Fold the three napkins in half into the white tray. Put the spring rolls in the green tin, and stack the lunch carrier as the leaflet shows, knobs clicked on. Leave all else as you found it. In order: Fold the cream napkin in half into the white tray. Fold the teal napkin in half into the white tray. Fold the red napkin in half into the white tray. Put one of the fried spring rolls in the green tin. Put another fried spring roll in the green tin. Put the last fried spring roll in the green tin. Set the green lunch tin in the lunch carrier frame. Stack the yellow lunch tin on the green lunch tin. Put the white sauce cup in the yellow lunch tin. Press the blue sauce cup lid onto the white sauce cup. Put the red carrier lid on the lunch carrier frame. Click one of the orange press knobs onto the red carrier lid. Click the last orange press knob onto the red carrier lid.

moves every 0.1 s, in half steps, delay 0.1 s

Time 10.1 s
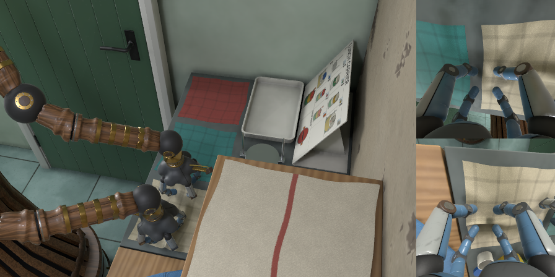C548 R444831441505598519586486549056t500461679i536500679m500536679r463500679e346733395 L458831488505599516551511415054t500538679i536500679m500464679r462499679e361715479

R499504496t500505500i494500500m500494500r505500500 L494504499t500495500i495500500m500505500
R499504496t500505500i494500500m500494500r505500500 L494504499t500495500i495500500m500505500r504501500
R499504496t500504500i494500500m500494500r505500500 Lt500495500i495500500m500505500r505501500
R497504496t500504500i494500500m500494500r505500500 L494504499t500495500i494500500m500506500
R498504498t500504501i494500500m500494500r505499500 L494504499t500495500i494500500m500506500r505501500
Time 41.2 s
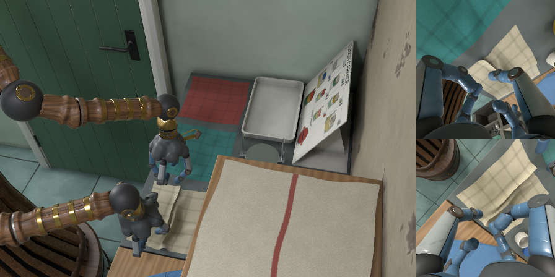C548 R434817437506597524597500475027t500478677i534500632m499524679r466500632e327743398 L448818486493597475597500475027t500522677i534500632m500475679r466500632e364704471

L498498500
Lt500508500m500493500
hold
Lt500506500
Lt500501500
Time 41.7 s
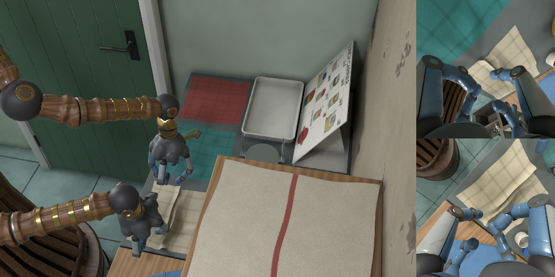C548 R434817437507597525597500475027t500478677i534500632m499524679r466500632e327743399 L448818486494597475597500475037t500528677i534500632m500471679r466500632e364704471

R498498502
hold
hold
Lt500501500
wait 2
Rt500492500m501507500
hold
Rt500494500m500507500
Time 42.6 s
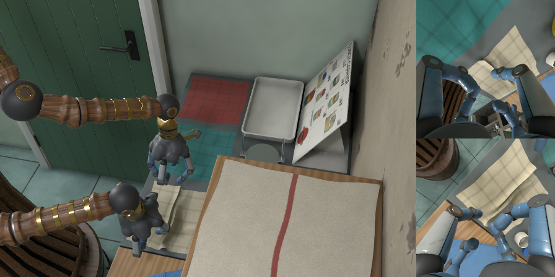C548 R434817437507597525597499475034t500474677i534500632m500527679r466500632e327743399 L448818486494597475597500475042t500530677i534500632m500468679r466500632e364704471

Rt500499500
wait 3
Rt500499500
hold
hold
R504502499 L504502499
R510508499 L512508496
R514512496 L517514494
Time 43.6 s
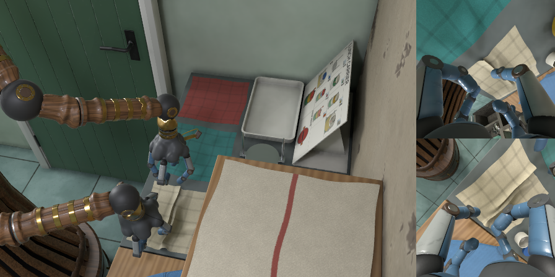C548 R435818437507597525597499475043t500470677i534500632m500533679r466500632e328742398 L449818486494597475597500475042t500530677i534500632m500468679r466500632e365704471

R518516496 L521518493
R516522496 L520522495
R512524496 L516524496
R506526499 L508526497e522504527
R500528502 L500528500
